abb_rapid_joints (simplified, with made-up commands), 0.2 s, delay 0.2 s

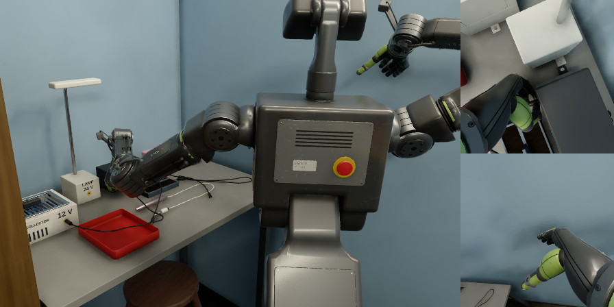R joints 28 131 31 141 -75 65 -49, 322 -210 497, 60 44 -66, 64 -77 7, 96, tips 15 -12 123, 21 106 124, 4 106 125, -13 107 122, -28 104 102. L joints 17 52 5 70 41 -86 136, 457 617 27, 67 -11 -73, 63 -44 64, 0, tips 14 -37 106, 18 -57 110, 7 -45 62, -10 -43 56, -22 -42 51. Torso joints 426. Base. Camera -836 171 624, 94 3 -33, 4 -100 2
T_ROB_R: MoveAbsJ [28.3,131.1,31.4,140.8,-75.1,65.1,-48.5], v10, fine, tool0;
T_ROB_R: g_MoveTo 96.0;
T_ROB_R: Set_thumb [14.9,-12.0,123.1];
T_ROB_R: Set_index [21.1,105.6,124.2];
T_ROB_R: Set_middle [3.9,106.3,125.3];
T_ROB_R: Set_ring [-12.6,106.7,121.6];
T_ROB_R: Set_little [-28.2,104.4,102.2];
T_ROB_L: MoveAbsJ [17.3,52.5,4.6,69.7,40.9,-85.8,136.2], v10, fine, tool0;
T_ROB_L: g_MoveTo 0.0;
T_ROB_L: Set_thumb [14.3,-37.4,106.0];
T_ROB_L: Set_index [18.2,-56.7,109.6];
T_ROB_L: Set_middle [6.7,-45.3,62.4];
T_ROB_L: Set_ring [-10.2,-43.3,55.9];
T_ROB_L: Set_little [-21.9,-41.8,51.1];
Set_torso [425.5];
Set_base [0.0,0.0,0.0];

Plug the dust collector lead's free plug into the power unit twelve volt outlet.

T_ROB_R: MoveAbsJ [28.1,131.3,31.5,140.8,-75.1,65.1,-48.4], v10, fine, tool0;
T_ROB_L: MoveAbsJ [18.0,52.6,4.5,69.0,40.6,-85.5,135.8], v30, fine, tool0;
T_ROB_L: Set_thumb [22.6,-65.5,82.6];
T_ROB_L: Set_index [27.2,-22.6,77.6];
T_ROB_L: Set_middle [6.6,-45.0,62.0];
T_ROB_L: Set_ring [-10.3,-43.4,55.9];
T_ROB_L: Set_little [-21.6,-42.3,50.6];
Set_base [0.0,0.1,0.0];
